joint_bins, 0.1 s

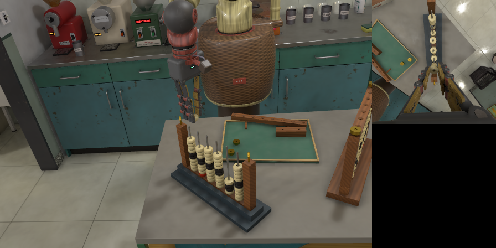R joints 14 38 17 69 0 56 122, 727 -167 286, 0 0 -100, 70 -72 -1, 24. Torso joints 417. Base. Camera 1549 -78 781, -83 -12 -54, -6 99 -12

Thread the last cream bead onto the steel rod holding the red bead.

127 131 129 126 128 126 129 36 128 128 128 128
